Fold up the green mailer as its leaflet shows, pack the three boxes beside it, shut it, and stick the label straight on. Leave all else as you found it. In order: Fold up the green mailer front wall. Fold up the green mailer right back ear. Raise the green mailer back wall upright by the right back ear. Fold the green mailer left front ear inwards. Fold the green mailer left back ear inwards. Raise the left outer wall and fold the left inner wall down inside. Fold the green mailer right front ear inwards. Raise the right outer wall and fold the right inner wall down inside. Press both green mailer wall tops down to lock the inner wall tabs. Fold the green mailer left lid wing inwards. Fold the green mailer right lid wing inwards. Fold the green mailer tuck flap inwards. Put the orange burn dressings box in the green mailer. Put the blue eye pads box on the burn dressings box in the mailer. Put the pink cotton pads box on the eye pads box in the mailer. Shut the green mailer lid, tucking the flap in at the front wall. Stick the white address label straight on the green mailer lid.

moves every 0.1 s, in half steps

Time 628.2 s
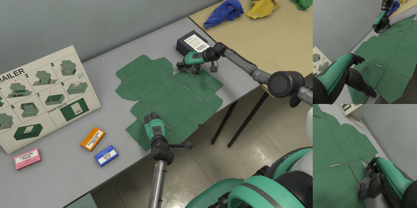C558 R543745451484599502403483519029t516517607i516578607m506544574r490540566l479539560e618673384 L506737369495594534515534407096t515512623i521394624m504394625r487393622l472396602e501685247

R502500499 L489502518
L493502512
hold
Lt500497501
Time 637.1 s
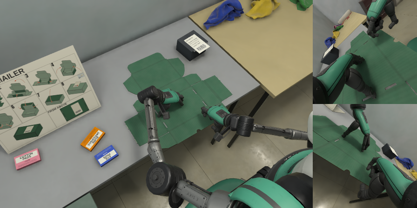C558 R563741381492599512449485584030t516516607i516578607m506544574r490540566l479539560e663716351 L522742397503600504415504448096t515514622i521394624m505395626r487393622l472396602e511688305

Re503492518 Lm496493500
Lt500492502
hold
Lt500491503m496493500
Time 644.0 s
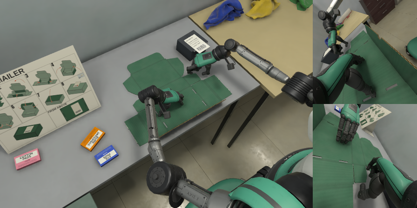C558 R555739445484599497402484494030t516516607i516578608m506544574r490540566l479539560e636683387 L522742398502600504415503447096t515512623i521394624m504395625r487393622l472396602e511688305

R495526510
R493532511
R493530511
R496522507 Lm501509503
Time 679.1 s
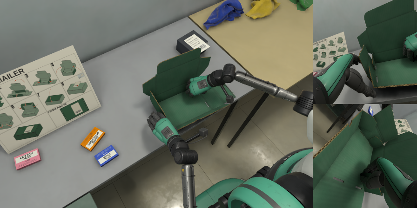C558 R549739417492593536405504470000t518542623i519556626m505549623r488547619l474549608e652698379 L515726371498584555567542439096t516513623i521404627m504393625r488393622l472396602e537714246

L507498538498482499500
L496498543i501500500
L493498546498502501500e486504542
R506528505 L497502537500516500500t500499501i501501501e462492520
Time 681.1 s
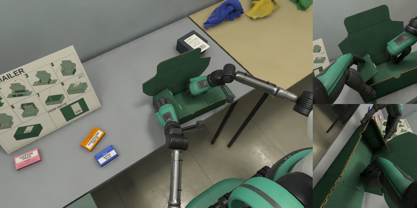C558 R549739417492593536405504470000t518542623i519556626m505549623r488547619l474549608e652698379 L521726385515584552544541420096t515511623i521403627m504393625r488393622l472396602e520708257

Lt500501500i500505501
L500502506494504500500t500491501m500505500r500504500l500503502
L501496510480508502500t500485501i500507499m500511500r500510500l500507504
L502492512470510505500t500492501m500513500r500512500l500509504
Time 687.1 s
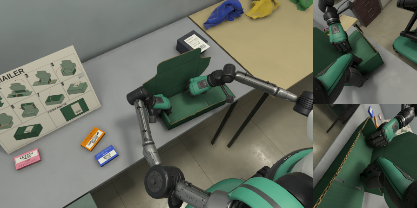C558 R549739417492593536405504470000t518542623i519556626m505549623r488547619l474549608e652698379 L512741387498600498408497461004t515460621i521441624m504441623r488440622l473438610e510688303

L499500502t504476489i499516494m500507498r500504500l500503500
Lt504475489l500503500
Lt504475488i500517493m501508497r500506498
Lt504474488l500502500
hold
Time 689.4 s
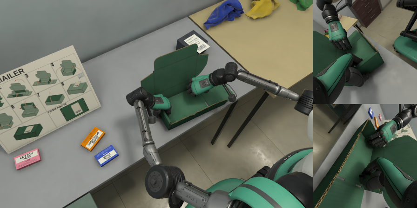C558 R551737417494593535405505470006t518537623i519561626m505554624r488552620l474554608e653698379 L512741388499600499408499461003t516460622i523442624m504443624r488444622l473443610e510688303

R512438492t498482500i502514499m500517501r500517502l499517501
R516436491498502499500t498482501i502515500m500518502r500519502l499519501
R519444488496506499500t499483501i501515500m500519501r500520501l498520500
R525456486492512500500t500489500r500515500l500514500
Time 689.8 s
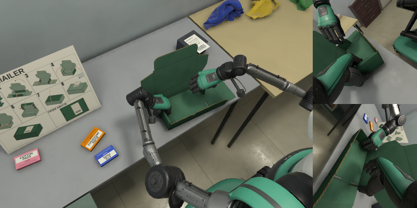C558 R555723414494594534404504472049t515514624i521580626m505577625r488575622l472578610e657695381 L512741388499600499408499461003t516460622i523442624m504443624r488444622l473443610e510688303

R533472484489518504500t500495500r500509500
R539486484485524505500i500501500r500504500l500504499
R543496483481528506500
R545500482481530506500
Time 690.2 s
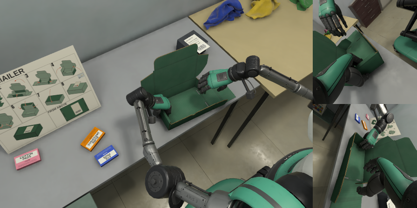C558 R565719408496597524400498491060t515509624i521584625m505584625r488585622l472587609e666697379 L512741388499600499408499461003t516460622i523442624m504443624r488444622l473443610e510688303

R545502482481530506500
R545504482479530506500
R547504482479530506500
R547502482481530506500
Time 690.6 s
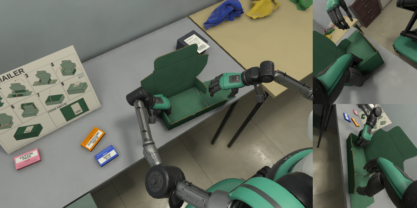C558 R576719402494599511401492515060t515509624i521584625m505584625r488585622l472587609e678698374 L512741388499600499408499461003t516460622i523442624m504443624r488444622l473443610e510688303

R547502482481530506500
R547504482479530506500
R547504482479530506500
R547502482481530506500
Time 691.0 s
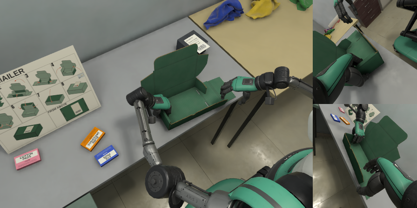C558 R587719397489599499408491539060t515509624i521584625m505584625r488585622l472587609e690698366 L512741388499600499408499461003t516460622i523442624m504443624r488444622l473443610e510688303

R547502482480530504500
R543504483480528504500
R524504490489518504500
hold
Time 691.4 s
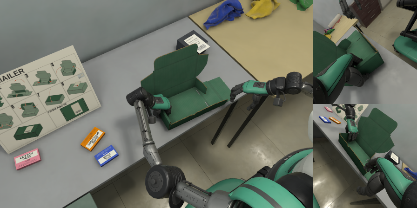C558 R595719393484598491417492555060t515509624i521584625m505584625r488585622l472587609e700695359 L512741388499600500408499461003t516460622i523442624m504443624r488444622l473443610e510688303

R497502505
hold
R495506506498502499500
R491528505497510497500
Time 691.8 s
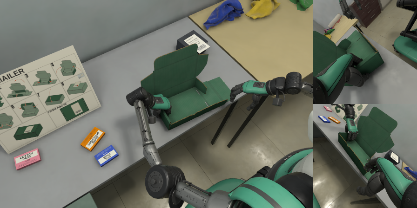C558 R594720393485598490417493556060t515509624i521584625m505584625r488585622l472587609e699695359 L512741388499600499408499461003t516460622i523442624m504443624r488444622l473443610e510688303

R487552506497520497500
R486558508498522499500
R483554513498518501500
R480540525501510504500
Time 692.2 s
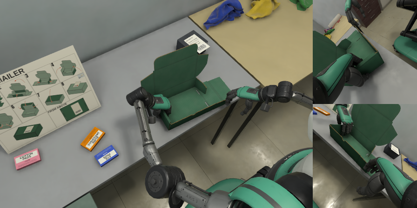C558 R592731395484598491426494567060t515509624i521584625m504584625r488585622l472587609e696701354 L512741388499600499408499461003t516460622i523442624m504443624r488444622l473443610e510688303

R476526539506500506500
R472520544507492508500m499500501
R466516546507490510500m499500501
R455506539509494510500
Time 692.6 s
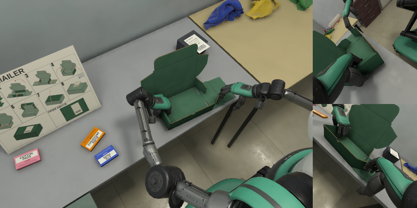C558 R587734402478597496424485564060t515509624i521584625m504583626r488585622l472587609e692703356 L512741388499600499408498461003t516460622i523442624m504443624r488444622l473443610e510688303

R447504525507498510500
R442502509507500508500
R442502495504500505500i501501500
R447504478
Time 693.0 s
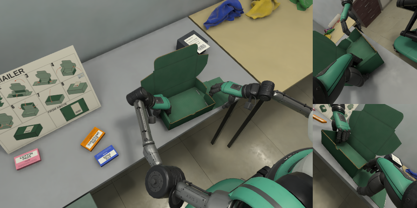C558 R574734404472596500425478562060t515509624i521583625m504584626r488585622l472587609e683708356 L512741388499600499408498461003t516460622i523442624m504443624r488444622l473443610e510688303

R456504465
R465504454i500501500
R473504452500500500500i500502500
R484504469
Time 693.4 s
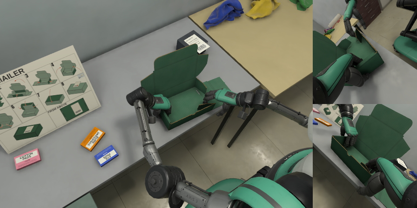C558 R567734394472596500425478562060t515509624i521585625m504584626r488585622l472587609e677712352 L512741388499600499408498461003t516460622i523442624m504443624r488444622l473443610e510688303

hold
Ri501500500
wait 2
Ri500499500
R495504506
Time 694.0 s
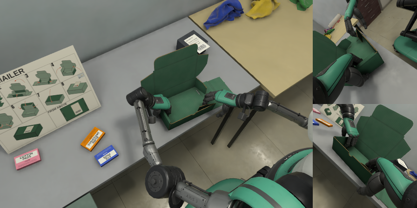C558 R567734394472596500425478562061t515509624i521585625m504584626r488585622l472587609e677713352 L512741388499600499408499461003t516460622i523442624m504443624r488444622l473443610e510688303

R494506508
Ri500499500
hold
hold
R508502527i500499500
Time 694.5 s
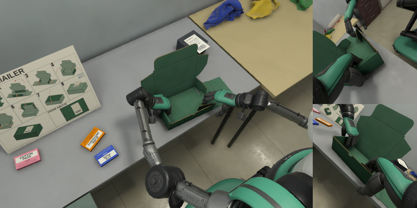C558 R567735394472596500425478562060t515509624i521585625m504584626r488585622l472587609e677713352 L512741388499600499408499461003t516460622i523442624m504443624r488444622l473443610e510688303

R520500550
R532498557i500498500
R541500552498502501500i500499500 L498532499
R554500546490504503500 L498524499
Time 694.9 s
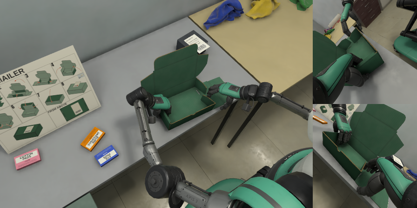C558 R574734404471596500425478563060t515509624i521584625m504584626r488585622l472587609e682709356 L512741388499600499408499461003t516460622i523442624m504443624r488444622l473443610e510688303

R566500545483506507500 L497516497
R577498548478508509500e562464498 L497508497
R585498547476510510500i500501500 L499502496
R591500545477510507500 L499502498
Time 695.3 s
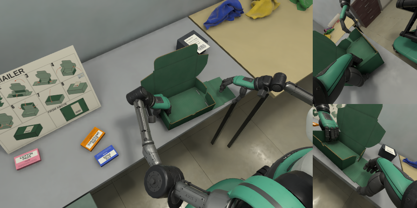C558 R591733413464593488431482570060t515509624i521584625m504584626r488585622l472587609e695701356 L511740388499600498408498461003t516460622i523441625m504442624r488443622l473443610e509688302

R592502541478508505500 L499502496
R576502535484506503500 L498502494502500493500
R554502527488504502500 L496502493506500486500
R529504514 L495502489512500478500
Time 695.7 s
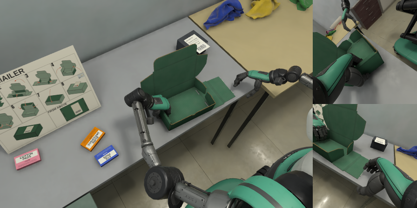C558 R607733420460589479435489575060t515509624i521584625m504584626r488585622l472587609e704693356 L511740387504600500408504461003t516460622i523441625m504442625r488444622l473443610e509688302

R509506503 L493502485517500472500
R502504499500500500500 L495502483517498468500
R502504499498500501500 L495502483517498468500
R502504501 L497502484519500467500t502475488i497519492m500508496r501505498l500502499
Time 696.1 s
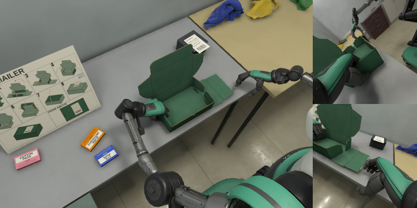C558 R609734421460589478435490575060t515509624i521584625m504584626r488585622l472587609e705692355 L511741384527596512412529463003t517459622i523440626m504442625r488444622l473443610e510692298

R501504502 L498502486518500469500
R500502500501500502500 L500502492511500482500
L499502496
L499500498499500498500
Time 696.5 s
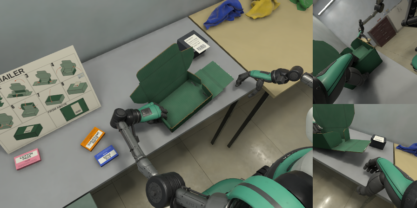C558 R609734421459588477435489575060t515509624i521584625m504584626r488585622l472587609e705693355 L511741382540589520417545466002t517458622i519439626m504442625r488445621l473445609e511693298

hold
hold
hold
hold
R501500498 L501500498t501476488i501521491m501508496r500503499
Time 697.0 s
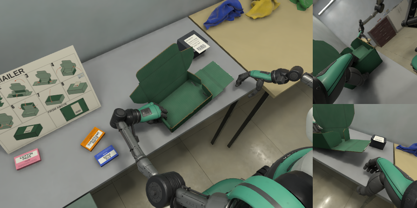C558 R609734421459588478435489575060t515509624i521584625m504584626r488585622l472587609e705693355 L511741382540589520418545466002t517458622i519439626m504442625r488445621l473445609e511693298

R503498495 L503498495
L503498495
L501498498i497519492
hold
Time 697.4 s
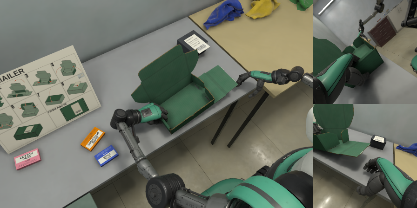C558 R609734420459588478435489575060t515509624i521584625m504584626r488585622l472587609e705692355 L512741381540589520418545465003t517459622i523440626m505442625r488444622l473444609e511693297

hold
R476504491494492508500e482520501
R449508482489484518500
R432510489486486523500
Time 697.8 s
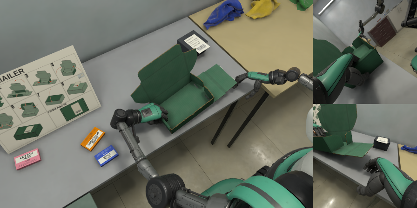C558 R605735419456586473432488573060t515509624i521584625m504584626r488585622l472587609e701696355 L512740381540589520418545465003t517459622i522440626m504442625r488444622l473444609e511694297

R429508501487490521500 L500500500498500501500
R438506502490496516500 L502500501494500508500
R450502501495500510500 L505498503490500514500
R465500494497500505500 L507498502487500519500
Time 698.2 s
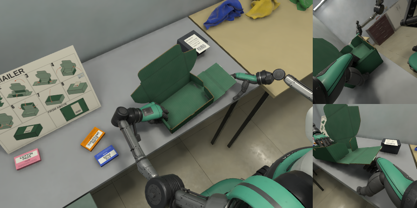C558 R589736419446576463430484570060t515509624i521584625m504584626r488585622l472587609e690703359 L512741381535592516415539464003t517459622i522440626m504442625r488445622l473444609e510693296

R476500489 L507500504484500524500
R481502487 L508500506481500527500
R482500489 L508500506481500527500
R480500489 L508502506481500527500t500474487i498519492m500507497r500501499
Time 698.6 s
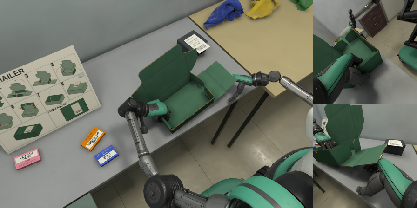C558 R585736416446575463430484569060t515509624i521584625m504584626r488585622l472587609e688704359 L512740382519598505410520461003t517460623i522440625m505443624r488446621l473444609e509692297

R479500487 L508504506481500527500
R479500487 L508506506481500527500
R480500489 L507506504480500525500
R488502493 L505506503488500516500t500471485i499516493m500505498r500499501
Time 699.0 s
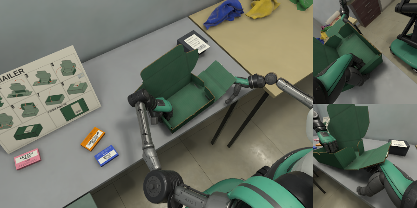C558 R580736414446575463430484570060t515509624i521584625m504584626r488585622l472587609e686705359 L513740383497599490409493459004t517462623i522442625m504444623r488446620l473444609e509689300

Le497494503
Lm500504499r500502499
hold
Lt500477490i498512496m500503499
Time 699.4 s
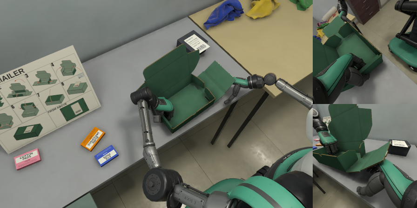C558 R580736413446575463430484570060t515509624i521584625m504584626r488585622l472587609e685706358 L513740383495599489409491459004t517462623i522442624m504444623r488446621l473444609e508688300

L500504500498502501500t500492498i499504499m500501500r500500501
Lt500501500i500499500m500499500r500498501l500499500
L500502500t500501500i501499500m500498500r500497501l500498500
Lt500501499i501498500m500497500r500497500l500497500
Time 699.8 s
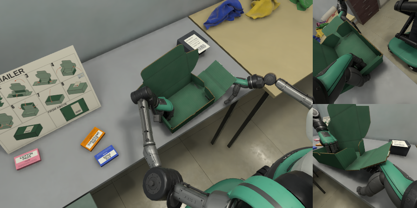C558 R580736413446575463430484570060t515509624i521584625m504584626r488585622l472587609e685706358 L513740383494599488409490460008t517465624i522441624m504443623r488445622l473443609e509688301

L502500499t499501499i501497500m500497500r500497500l500497500
L502500501t499506500i500493501m500494501r500493500l500493500
L503500503t498513500i500484501m500487501r500489500l499486501
L505502503t498517501i500477501m500484502r500484500l499486501
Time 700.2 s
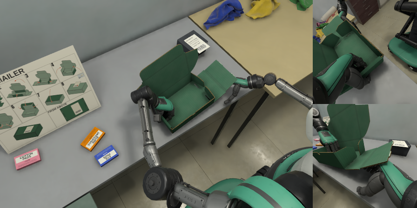C558 R580736413446575463430484570060t515509624i521584625m504584626r488585622l472587609e685706359 L513740383494599488409490460025t516475624i522434624m504435623r488436621l473431610e509688301

L507504502t499512500i499476500m500483501r500485500l500488500
L507506504t500505500i498479500m500482501r500488500l500492499
L507508504i498482500m501484501r500489500
L507510504i498486500m501488502r500491500l500498500
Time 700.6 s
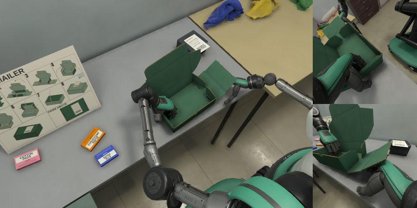C558 R580736413446575463430484570060t515509624i521584625m504584626r488585622l472587609e685706359 L514739383494599489409490460048t515483624i520419624m504421623r488422621l473421609e509688301

hold
Li500491501m500492503r500498500
Li500494501m499493503r500500501
Li501496501m499494502r500504501
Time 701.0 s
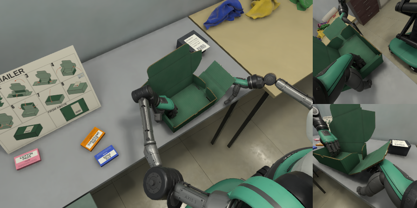C558 R580737413446575463430484570060t515509624i521584625m504584626r488585622l472587609e685706359 L515739384495599489409491460052t515483624i519414625m505419625r488417621l473421609e509688301

Li501498501m499495502r500506500
Li501499501m499496502
L502518499i502500501m499496503
L502524499i502501501m499497503
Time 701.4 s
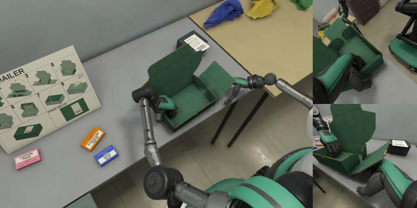C558 R580736413446575463430484570060t515509624i521584625m504584626r488585622l472587609e685706359 L515739384495599490409492460049t515483624i520417626m505421625r488422621l473421609e509688302

L499526498i502501500
Ri501500500 L499524496i501501500
L497524497i500503499m499495502
L495526497i500505499
